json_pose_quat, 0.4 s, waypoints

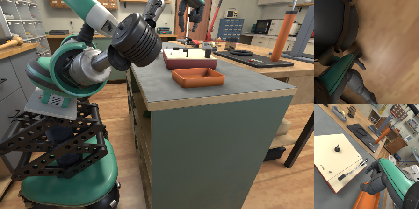R 564 -255 1036, -1 1 -100, 100 -2 -1, 22, tips 15 21 125, 15 72 126, 7 44 74, -10 40 66, -21 39 59. L 209 361 81, 38 67 -64, 33 55 77, 96, tips 15 36 107, 21 -130 107, 4 -74 126, -12 -131 104, -30 -123 85. Base. Camera 163 -838 1057, 37 80 -47, 91 -41 1
{"right": {"position": [0.564, -0.255, 1.036], "rotation": [0.007, -0.714, -0.700, -0.003], "gripper": 0.022, "thumb": [0.015, 0.021, 0.125], "index": [0.015, 0.072, 0.126], "middle": [0.007, 0.044, 0.074], "ring": [-0.010, 0.040, 0.066], "little": [-0.021, 0.039, 0.059]}, "left": {"position": [0.209, 0.361, 0.081], "rotation": [0.106, 0.236, 0.875, 0.410], "gripper": 0.096, "thumb": [0.015, 0.036, 0.107], "index": [0.021, -0.130, 0.107], "middle": [0.004, -0.074, 0.126], "ring": [-0.012, -0.131, 0.104], "little": [-0.030, -0.123, 0.085]}, "base": [0.000, 0.000, 0.000]}

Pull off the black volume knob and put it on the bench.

{"right": {"gripper": 0.021, "index": [0.015, 0.073, 0.126]}, "left": {"position": [0.210, 0.361, 0.076], "rotation": [0.107, 0.236, 0.874, 0.412], "index": [0.021, -0.130, 0.106], "ring": [-0.013, -0.131, 0.105], "little": [-0.031, -0.125, 0.083]}}
